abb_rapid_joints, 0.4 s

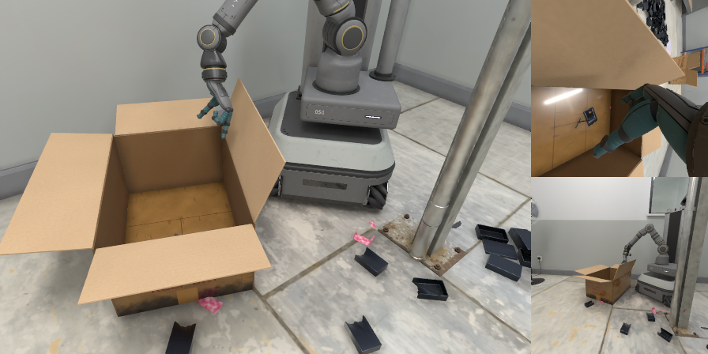R joints 66 29 6 109 -139 -44 19, 330 -330 336, 22 -43 -88, 51 82 -27, 59, tips 13 -10 103, 13 87 105, 5 37 62. Torso joints 9. Camera 1143 -77 784, -80 -10 -59, -15 99 3
MoveAbsJ [66.4,29.0,5.8,109.1,-139.4,-43.5,19.1], vmax, fine, tool0;
g_MoveTo 59.2;
Set_thumb [12.7,-10.0,103.4];
Set_index [12.6,86.9,104.5];
Set_middle [5.4,36.7,62.1];
Set_torso [8.8];

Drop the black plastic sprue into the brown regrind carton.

Stop;
